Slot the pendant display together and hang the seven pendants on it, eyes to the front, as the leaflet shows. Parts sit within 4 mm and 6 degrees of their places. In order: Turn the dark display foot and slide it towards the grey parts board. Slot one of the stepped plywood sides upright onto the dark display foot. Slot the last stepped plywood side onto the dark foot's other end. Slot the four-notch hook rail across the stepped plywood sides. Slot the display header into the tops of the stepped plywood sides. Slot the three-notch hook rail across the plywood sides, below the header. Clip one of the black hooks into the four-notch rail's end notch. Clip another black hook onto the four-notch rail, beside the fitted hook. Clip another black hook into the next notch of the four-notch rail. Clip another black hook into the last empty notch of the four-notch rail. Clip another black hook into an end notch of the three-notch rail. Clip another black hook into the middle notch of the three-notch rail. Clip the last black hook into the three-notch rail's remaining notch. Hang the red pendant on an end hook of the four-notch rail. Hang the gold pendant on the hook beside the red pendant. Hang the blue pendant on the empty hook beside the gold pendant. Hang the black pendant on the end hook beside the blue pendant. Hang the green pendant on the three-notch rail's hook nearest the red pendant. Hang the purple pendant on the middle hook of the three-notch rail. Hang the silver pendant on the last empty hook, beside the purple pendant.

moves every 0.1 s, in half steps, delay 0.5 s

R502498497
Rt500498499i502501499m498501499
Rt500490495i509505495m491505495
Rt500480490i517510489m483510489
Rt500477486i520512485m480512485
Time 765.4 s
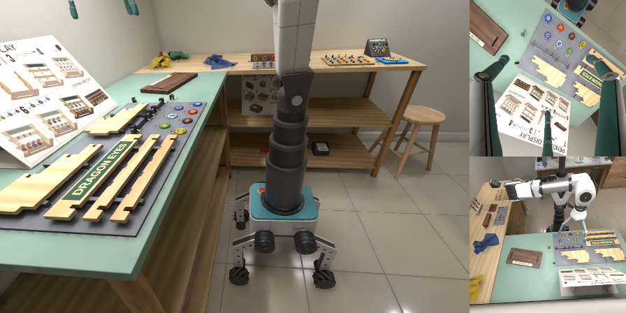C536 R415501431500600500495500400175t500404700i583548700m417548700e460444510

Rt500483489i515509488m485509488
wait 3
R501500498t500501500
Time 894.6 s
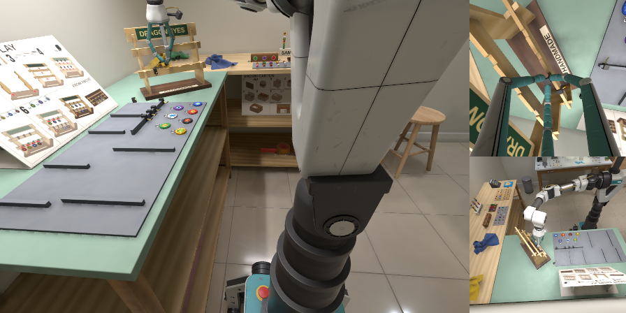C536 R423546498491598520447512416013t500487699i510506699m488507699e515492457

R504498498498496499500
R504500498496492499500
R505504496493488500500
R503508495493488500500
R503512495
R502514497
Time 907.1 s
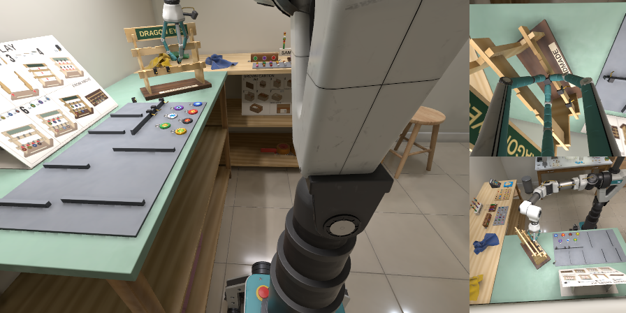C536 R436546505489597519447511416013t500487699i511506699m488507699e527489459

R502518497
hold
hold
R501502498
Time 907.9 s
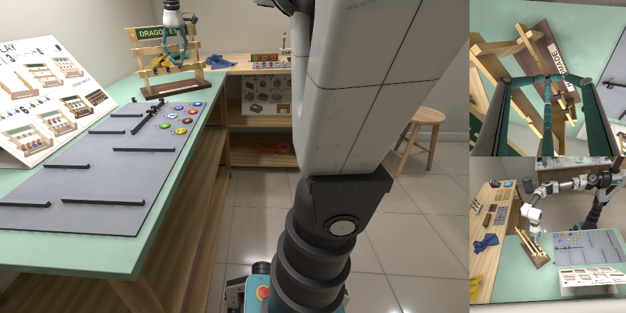C536 R436551504490598519451512413013t500487699i511506699m488507699e527490459

Rt500501500i499500500m501499500
Rt500499500i501500500m499500500
Rt500498500i502501500m499501500
Rt500498500i502501500m498501500
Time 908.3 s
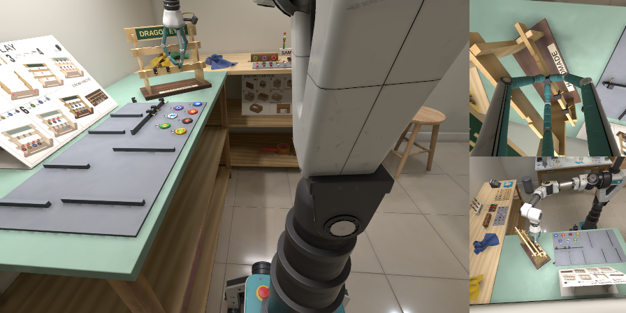C536 R436551504490598519451512413012t500487699i510505698m488507699e527490459

Rt500498500i502502500m497502501
Rt500496500i503502500m495503501
Rm494503501
Ri502501500m494504502
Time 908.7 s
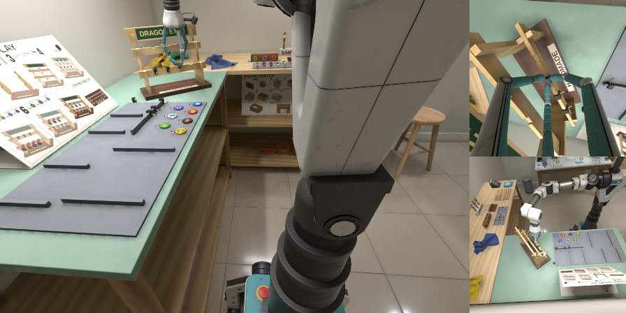C536 R436551504490598519451512413015t500485699i511506699m487507698e527490459

Rm494503502
Rm494503502
Ri501501500m496502501
Ri502501500m502500500
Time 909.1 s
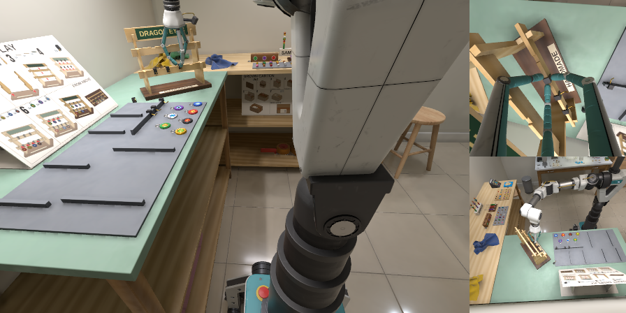C536 R436551504490598519451512413021t500481699i514508699m486508698e527490459

R502494497t500499500i502501501m503499500
hold
R502494497
R502492497
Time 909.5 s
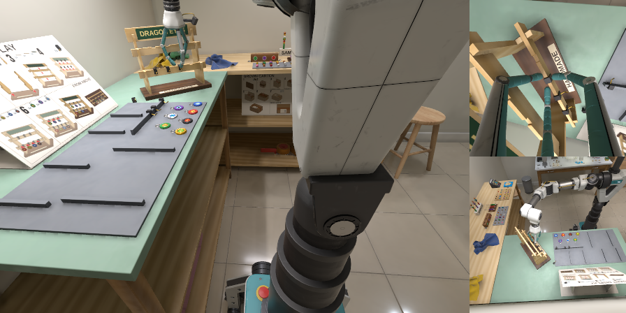C536 R436552504490598519451512413027t500481699i515509699m480511699e527490459

R505478493
R504464491
R505454489
R505456489
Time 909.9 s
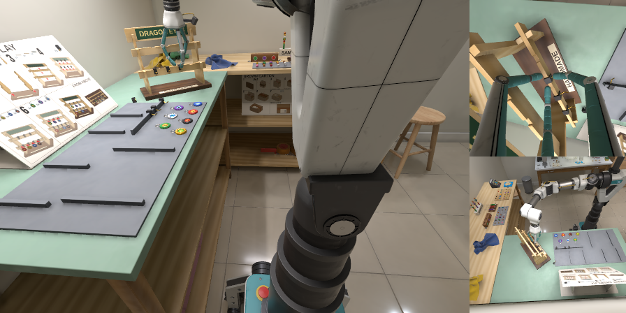C536 R436551504490598519451512413027t500480699i517510700m482510699e527490459

R506468492
hold
hold
R502494497
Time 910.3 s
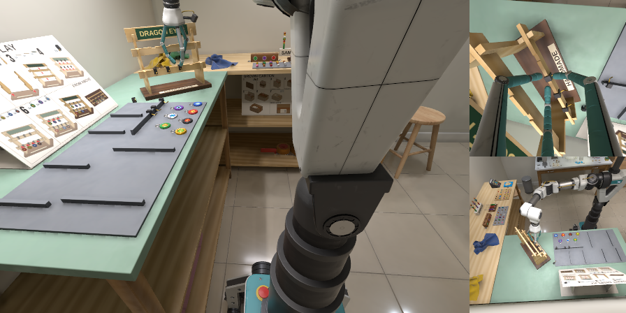C536 R436547503490598519451512413027t500480699i517510700m483510699e527489459

hold
hold
R495496479499506502500
R487494459499512504500
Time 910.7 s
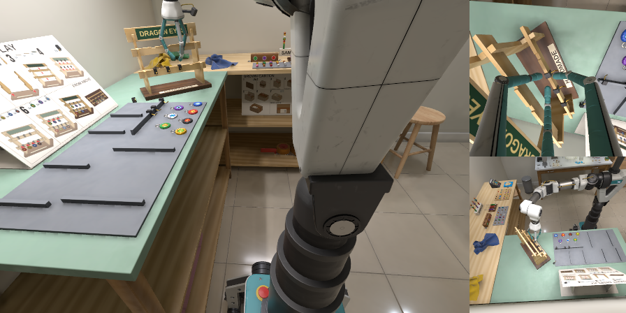C536 R436544503490598519451512413027t500480699i517510700m483510699e527489459

R470496431498522506500
R454502408498534511500
R432514391495548514500
R412528380493558517500e442520497
R393542376490566518500e416528491
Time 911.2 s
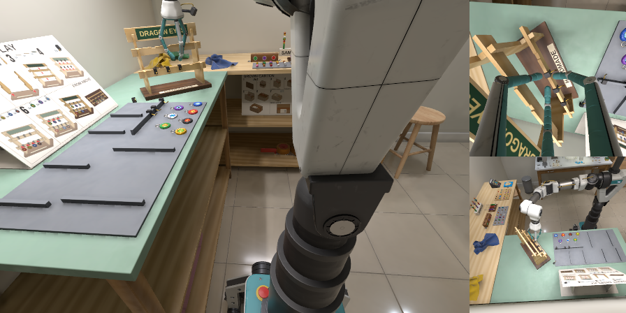C536 R435544501490598519449511415027t500480699i517510700m483510699e527489459

R377552385488570518500
R367560407488570518500
R365562435488568518500
R377558460492562516500
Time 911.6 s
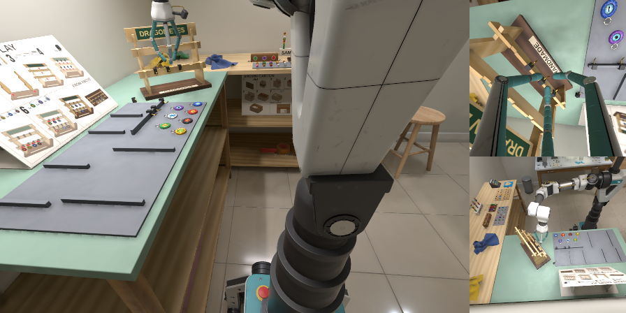C536 R426546486488597520431506428027t500480699i517510700m483510699e522491458

R396550475494552513500
R424536484496540509500
R449524490499528509500
R472512495
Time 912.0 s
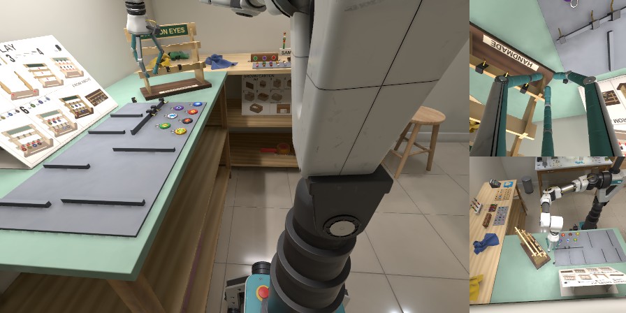C536 R406555471486597518410495457027t500480699i517510700m483510699e505497455

R488504497
hold
hold
R502498497500500500500
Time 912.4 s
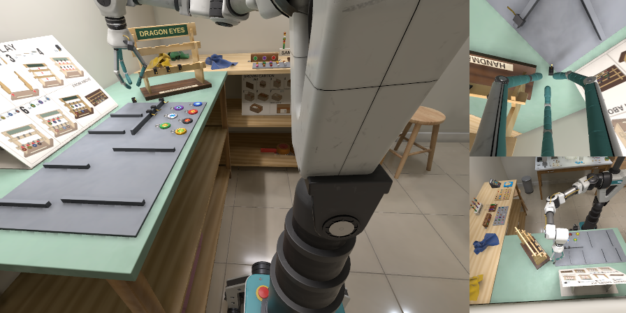C536 R392562468485597519402489481027t500480699i517510700m483510699e492501450

hold
R502496497
hold
hold
R501510503
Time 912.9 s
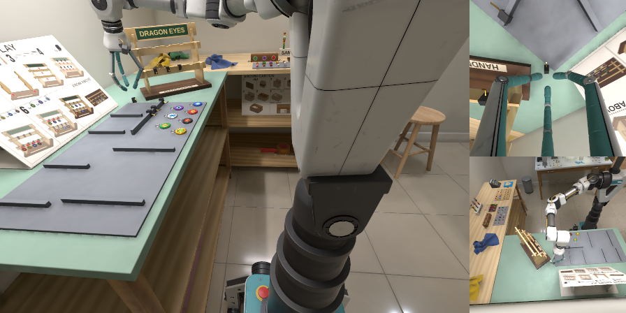C536 R390563467484597519402487484027t500480699i517510700m483510699e491501450

R500524507498500499500
R498540511498498499500
R498546513
R498544511498498499500
R500534507
R501526503
R502520501
